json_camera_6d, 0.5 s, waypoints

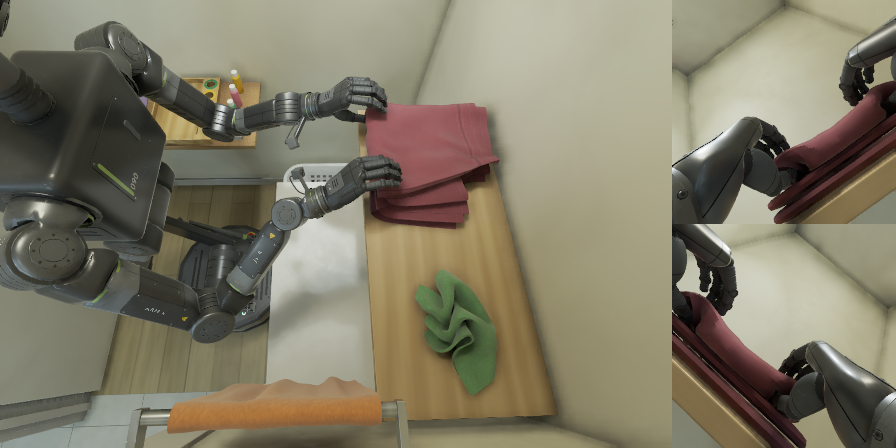R 112 -99 656, 94 -2 33, 26 -58 -77, 27, tips 16 27 124, 21 69 125, 4 70 125, -12 68 121, -28 71 110. L 95 -254 719, 95 23 21, -27 26 93, 27, tips 16 -27 124, 21 -69 125, 4 -70 125, -13 -69 122, -28 -69 109. Base. Camera 987, 3 -39 -92
{"right": {"position": [0.112, -0.099, 0.656], "rotation": [-0.204, -0.816, 0.541, 0.257, -0.578, -0.775], "gripper": 0.027, "thumb": [0.016, 0.027, 0.124], "index": [0.021, 0.069, 0.125], "middle": [0.004, 0.070, 0.125], "ring": [-0.012, 0.068, 0.121], "little": [-0.028, 0.071, 0.110]}, "left": {"position": [0.095, -0.254, 0.719], "rotation": [-0.159, 0.938, -0.308, -0.270, 0.259, 0.927], "gripper": 0.027, "thumb": [0.016, -0.027, 0.124], "index": [0.021, -0.069, 0.125], "middle": [0.004, -0.070, 0.125], "ring": [-0.013, -0.069, 0.122], "little": [-0.028, -0.069, 0.109]}, "base": [0.000, 0.000, 0.000]}

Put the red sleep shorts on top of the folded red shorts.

{"right": {"position": [0.113, -0.101, 0.651], "rotation": [-0.204, -0.816, 0.541, 0.256, -0.578, -0.774], "gripper": 0.037, "thumb": [0.015, 0.021, 0.124], "index": [0.021, 0.073, 0.125], "middle": [0.004, 0.073, 0.125], "ring": [-0.012, 0.072, 0.121], "little": [-0.028, 0.074, 0.109]}, "left": {"position": [0.096, -0.255, 0.713], "rotation": [-0.159, 0.938, -0.308, -0.270, 0.259, 0.927], "gripper": 0.036, "thumb": [0.015, -0.021, 0.124], "index": [0.021, -0.073, 0.125], "middle": [0.004, -0.072, 0.125], "ring": [-0.013, -0.072, 0.122], "little": [-0.028, -0.075, 0.109]}, "base": [0.000, 0.000, 0.000]}
